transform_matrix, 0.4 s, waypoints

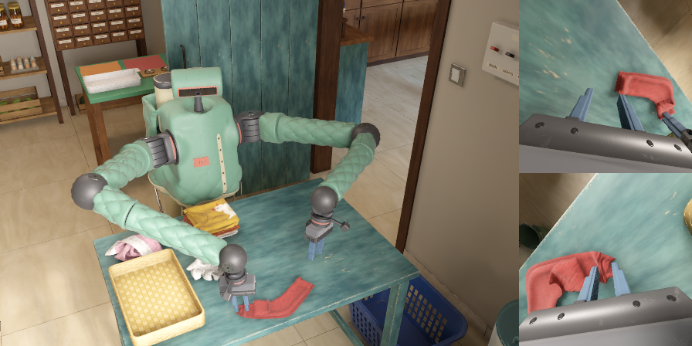R 870 -222 15, 5 9 -99, -52 -85 -10, 24. L 849 74 98, 7 -16 -99, 41 -90 17, 44. Base. Camera 1937 -736 1282, -74 40 -54, 48 87 -1
right matrix: 0.854 -0.518 0.050 0.870 -0.520 -0.849 0.091 -0.222 -0.005 -0.104 -0.995 0.015; gripper: 0.024
left matrix: 0.909 0.410 0.073 0.849 0.416 -0.896 -0.156 0.074 0.002 0.172 -0.985 0.098; gripper: 0.044
base: 0.000 0.000 0.000

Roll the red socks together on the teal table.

right matrix: 0.854 -0.518 0.049 0.872 -0.520 -0.849 0.092 -0.218 -0.006 -0.104 -0.995 0.012; gripper: 0.012
left matrix: 0.909 0.410 0.073 0.849 0.416 -0.896 -0.155 0.074 0.002 0.172 -0.985 0.099
base: 0.000 0.000 0.001
